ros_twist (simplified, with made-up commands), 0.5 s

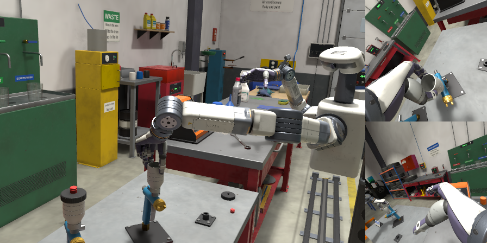R 452 -75 470, -1 90 -43, 94 16 31, 96, tips 15 -12 123, 21 106 124, 4 106 125, -13 107 122, -28 104 102. L 482 679 263, 1 0 -100, -88 47 -1, 42, tips 26 -18 124, 21 -78 125, 4 -72 125, -10 -43 56, -22 -41 51. Base. Camera -90 1501 654, 49 -84 -24, -86 -51 5

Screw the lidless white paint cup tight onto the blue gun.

right_twist: {linear: {x: 0.000, y: 0.000, z: 0.000}, angular: {x: 0.00, y: 0.00, z: 0.00}}
right_gripper: {position: 0.096}
right_thumb: {thumb_x: 0.000, thumb_y: 0.000, thumb_z: 0.000}
right_index: {index_x: 0.000, index_y: 0.000, index_z: 0.000}
right_middle: {middle_x: 0.000, middle_y: 0.000, middle_z: 0.000}
right_ring: {ring_x: 0.000, ring_y: 0.000, ring_z: 0.000}
right_little: {little_x: 0.000, little_y: 0.000, little_z: 0.000}
left_twist: {linear: {x: -0.001, y: 0.001, z: 0.000}, angular: {x: 0.00, y: 0.00, z: 0.00}}
left_gripper: {position: 0.059}
left_thumb: {thumb_x: 0.033, thumb_y: 0.074, thumb_z: 0.015}
left_index: {index_x: -0.004, index_y: -0.056, index_z: 0.006}
left_middle: {middle_x: -0.005, middle_y: -0.043, middle_z: 0.007}
left_ring: {ring_x: 0.000, ring_y: 0.003, ring_z: 0.004}
left_little: {little_x: -0.001, little_y: 0.002, little_z: 0.002}
cmd_vel: {linear: {x: 0.000, y: 0.000}, angular: {z: 0.000}}
